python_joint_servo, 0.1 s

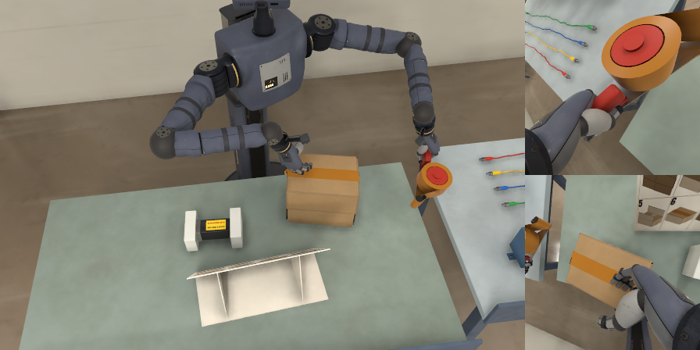R joints 98 55 -98 125 100 -58 121, 407 -60 1056, -31 81 -50, 54 -28 -79, 65, tips 15 7 124, 21 87 125, 3 87 125, -13 87 122, -27 88 110. L joints 74 57 -85 92 65 -80 77, 549 341 902, -30 -21 -93, -71 -60 37, 0, tips 43 -73 98, 19 -35 76, 5 -33 74, -9 -29 69, -20 -31 77. Torso joints 720. Base. Camera 1238 -698 2273, -54 30 -79, 53 85 -4
right.servo_j([1.719, 0.957, -1.708, 2.188, 1.737, -1.007, 2.113])
right.gripper.move(0.065)
right.move_thumb(0.015, 0.007, 0.124)
right.move_index(0.021, 0.087, 0.125)
right.move_middle(0.003, 0.087, 0.125)
right.move_ring(-0.013, 0.087, 0.122)
right.move_little(-0.027, 0.088, 0.110)
left.servo_j([1.290, 0.991, -1.475, 1.602, 1.139, -1.395, 1.341])
left.gripper.move(0.000)
left.move_thumb(0.043, -0.073, 0.098)
left.move_index(0.019, -0.035, 0.076)
left.move_middle(0.005, -0.033, 0.074)
left.move_ring(-0.009, -0.029, 0.069)
left.move_little(-0.020, -0.031, 0.077)
torso.move(0.720)
base.move(0.000, 0.000, 0.000)

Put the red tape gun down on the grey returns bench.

right.servo_j([1.717, 0.967, -1.708, 2.195, 1.732, -1.001, 2.115])
right.move_middle(0.004, 0.087, 0.125)
right.move_ring(-0.013, 0.088, 0.122)
right.move_little(-0.028, 0.090, 0.109)
left.servo_j([1.290, 0.997, -1.472, 1.618, 1.133, -1.389, 1.350])
left.move_thumb(0.041, -0.088, 0.084)
left.move_index(0.020, -0.034, 0.074)
left.move_middle(0.005, -0.034, 0.071)
left.move_ring(-0.009, -0.029, 0.068)
left.move_little(-0.019, -0.031, 0.073)
base.move(0.000, 0.000, -0.090)
